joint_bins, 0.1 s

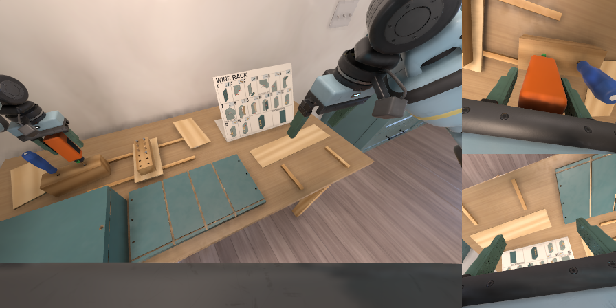R joints 106 40 -53 113 88 -115 48, 468 -196 327, 16 6 -99, -35 94 1, 110. L joints 108 62 -82 60 86 -90 25, 548 574 166, 1 0 -100, -46 89 0, 64. Torso joints 420. Base. Head 0 50. Camera 184 0 564, 64 0 -77, 0 -100 0

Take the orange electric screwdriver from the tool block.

128 128 128 128 128 128 128 255 128 128 128 128 128 128 128 60 128 128 128 128 128 128
